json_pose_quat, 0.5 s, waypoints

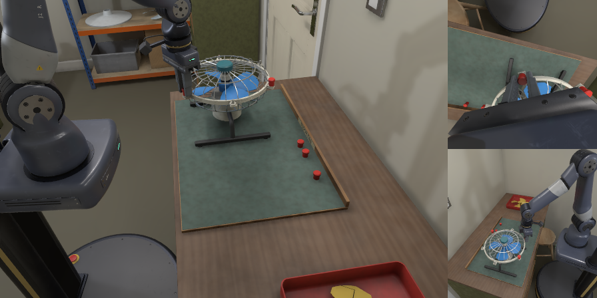R 364 195 1001, 1 0 -100, -61 80 -1, 20. Base. Camera 474 -633 1465, -1 77 -64, 100 -2 -4
{"arm": {"position": [0.364, 0.195, 1.001], "rotation": [0.005, -0.319, 0.948, -0.003], "gripper": 0.020}, "base": [0.000, 0.000, 0.000]}

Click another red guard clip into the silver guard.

{"arm": {"position": [0.364, 0.195, 1.011], "rotation": [0.002, -0.319, 0.948, -0.006], "gripper": 0.031}}
